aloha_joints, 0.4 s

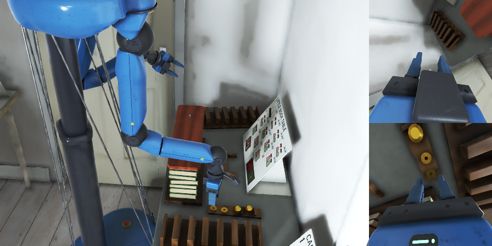R joints 25 -10 88 0 -78 -162, 335 -333 67, 0 0 -100, -68 -73 0, 38. L joints 4 -29 140 4 -56 -95, 428 227 369, 82 0 -58, -58 1 -82, 43. Torso joints 831. Base. Camera -271 -1291 1209, 36 74 -57, 90 -43 2
[0.067, -0.506, 2.441, 0.064, -0.981, -1.651, 0.46, 0.428, -0.166, 1.533, -0.004, -1.363, -2.821, 0.41, 0.831, 0.000, 0.000, 0.000]

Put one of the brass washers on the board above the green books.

[0.067, -0.506, 2.441, 0.064, -0.981, -1.651, 0.46, 0.439, -0.130, 1.397, 0.000, -1.272, -2.825, 0.41, 0.831, 0.000, 0.000, 0.000]
